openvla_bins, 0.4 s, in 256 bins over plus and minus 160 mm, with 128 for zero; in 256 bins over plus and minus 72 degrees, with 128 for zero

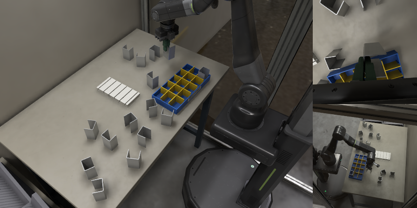R 50 -285 1308, -1 66 75, 82 -43 39, 2. Base. Camera 960, 0 -66 -75

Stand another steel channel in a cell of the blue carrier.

182 134 117 128 169 175 0 128 128 128
